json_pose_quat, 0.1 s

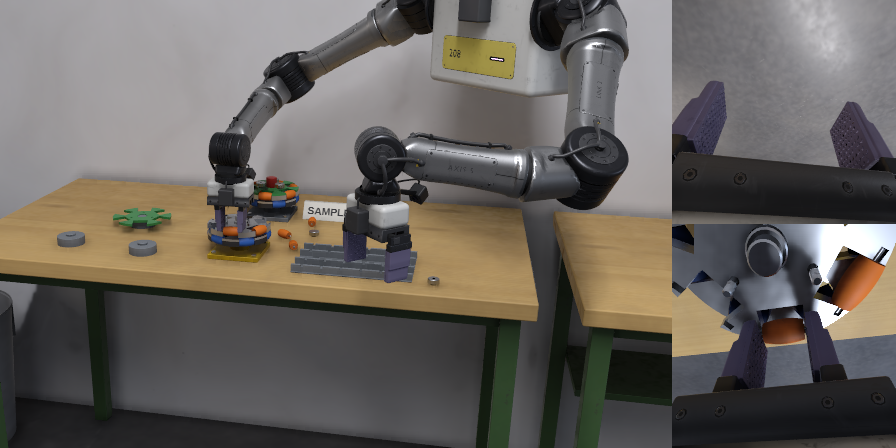R 494 -326 89, 0 0 -100, -74 67 0, 36. L 563 289 210, 0 0 -100, 0 100 0, 94. Base. Camera 1281 1199 645, -55 -78 -31, -82 57 2
{"right": {"position": [0.494, -0.326, 0.089], "rotation": [0.001, -0.404, 0.915, 0.000], "gripper": 0.036}, "left": {"position": [0.563, 0.289, 0.210], "rotation": [0.000, 0.000, -1.000, 0.000], "gripper": 0.094}, "base": [0.000, 0.000, 0.000]}

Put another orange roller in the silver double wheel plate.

{"right": {"position": [0.494, -0.326, 0.088], "rotation": [0.002, -0.403, 0.915, -0.001], "gripper": 0.048}}
